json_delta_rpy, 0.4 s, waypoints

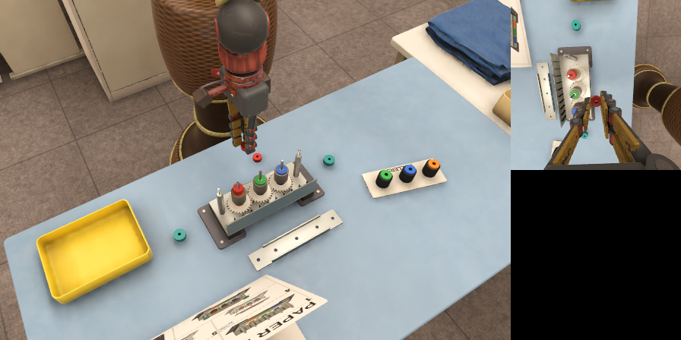R 574 36 156, 0 0 -100, -92 -40 0, 19. Base. Camera 1100 -4 817, -56 6 -82, 12 99 0

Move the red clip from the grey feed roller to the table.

{"arm": {"position": {"x": -42.1, "y": -15.2, "z": -80.0}, "rotation": {"roll": -0.4, "pitch": 0.3, "yaw": 0.0}, "grip": 0.09}, "base": {"forward": 0.2, "left": 0.1, "turn_left": 0.0}}
